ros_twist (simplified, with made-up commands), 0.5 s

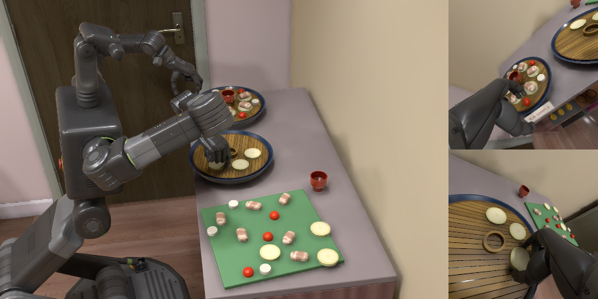R 402 -85 51, 0 0 -100, 60 -80 0, 34, tips 15 12 124, 15 78 125, 6 44 71, -10 41 62, -21 39 57. L 401 296 118, -1 0 -100, -97 26 0, 62, tips 15 -8 124, 24 -85 126, 6 -86 126, -10 -40 66, -22 -39 60. Base. Camera 54 -1394 1063, 22 78 -58, 95 -31 -5

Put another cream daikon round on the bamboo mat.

right_twist: {linear: {x: 0.000, y: 0.000, z: 0.000}, angular: {x: 0.00, y: 0.00, z: 0.00}}
right_gripper: {position: 0.043}
right_thumb: {thumb_x: 0.000, thumb_y: -0.013, thumb_z: 0.000}
right_index: {index_x: -0.001, index_y: 0.023, index_z: -0.001}
right_middle: {middle_x: 0.000, middle_y: 0.000, middle_z: 0.007}
right_ring: {ring_x: 0.000, ring_y: 0.000, ring_z: 0.008}
right_little: {little_x: -0.001, little_y: 0.000, little_z: 0.004}
left_twist: {linear: {x: 0.000, y: 0.000, z: 0.000}, angular: {x: 0.00, y: 0.00, z: 0.00}}
left_gripper: {position: 0.062}
left_thumb: {thumb_x: 0.000, thumb_y: 0.000, thumb_z: 0.000}
left_index: {index_x: 0.000, index_y: 0.000, index_z: 0.000}
left_middle: {middle_x: 0.000, middle_y: 0.000, middle_z: 0.000}
left_ring: {ring_x: 0.000, ring_y: 0.000, ring_z: 0.000}
left_little: {little_x: 0.000, little_y: 0.000, little_z: 0.000}
cmd_vel: {linear: {x: 0.000, y: 0.000}, angular: {z: 0.000}}
